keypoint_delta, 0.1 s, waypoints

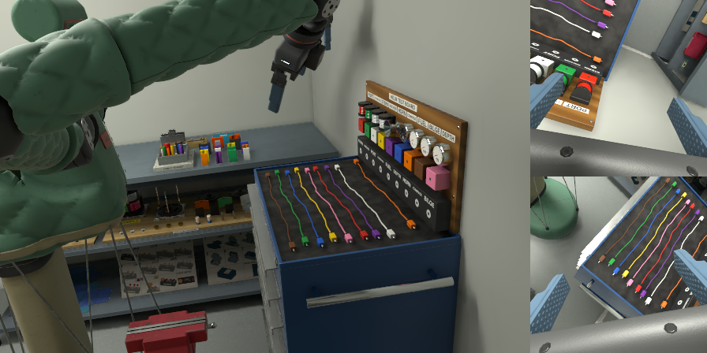R 30 149 848, -22 78 58, 49 -43 76, 110. L 180 146 1571, 0 100 0, -28 0 96, 110. Camera 587, -4 37 93, 100 10 0

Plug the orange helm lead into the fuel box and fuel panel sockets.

R496521484475479532501477512 L500500500500500501500500501
